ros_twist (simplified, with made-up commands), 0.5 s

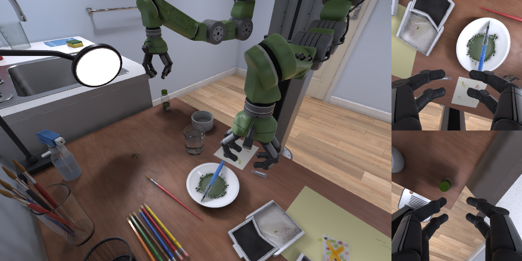R 545 -279 156, 1 0 -100, 52 -86 1, 37, tips 19 -26 146, 18 26 146, -18 26 147, -18 -26 146. L 645 258 98, -1 0 -100, 35 -94 0, 40, tips 18 28 131, 18 -28 131, -18 -28 130, -18 27 131. Camera 971 411 459, -54 -58 -62, -73 69 -1

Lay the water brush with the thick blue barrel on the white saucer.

right_twist: {linear: {x: 0.000, y: 0.000, z: 0.000}, angular: {x: 0.00, y: 0.00, z: 0.00}}
right_gripper: {position: 0.036}
right_thumb: {thumb_x: 0.000, thumb_y: 0.000, thumb_z: 0.000}
right_index: {index_x: 0.000, index_y: 0.000, index_z: 0.000}
right_middle: {middle_x: 0.000, middle_y: 0.000, middle_z: 0.000}
right_ring: {ring_x: 0.000, ring_y: 0.000, ring_z: 0.000}
left_twist: {linear: {x: -0.019, y: 0.027, z: 0.016}, angular: {x: 0.00, y: 0.00, z: 0.00}}
left_gripper: {position: 0.040}
left_thumb: {thumb_x: 0.000, thumb_y: 0.000, thumb_z: -0.002}
left_index: {index_x: 0.000, index_y: 0.000, index_z: 0.000}
left_middle: {middle_x: 0.000, middle_y: 0.000, middle_z: 0.000}
left_ring: {ring_x: 0.000, ring_y: 0.000, ring_z: 0.000}
